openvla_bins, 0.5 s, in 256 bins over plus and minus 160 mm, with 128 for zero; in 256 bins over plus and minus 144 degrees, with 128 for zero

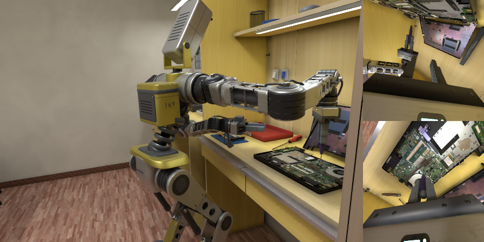R 495 64 829, 6 97 22, 24 -22 94, 13. L 336 27 982, 90 4 -43, 43 -22 88, 36. Base. Camera 399, -5 -97 -22

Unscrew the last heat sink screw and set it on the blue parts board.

128 128 129 131 184 141 1 128 128 128 128 128 128 83 128 128 128
